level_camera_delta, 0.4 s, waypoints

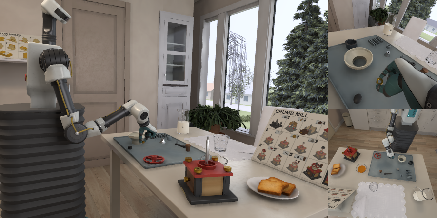R -104 339 1262, -25 94 23, 66 0 75, 9, tips 15 27 125, 16 59 126, 7 44 68, -10 40 60, -21 40 54. Base. Camera 1143, 0 12 99, 100 -3 0

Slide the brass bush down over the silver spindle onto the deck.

R512493483498507501491t500507498i501494498m500500499r500501499l500501499 B500500500
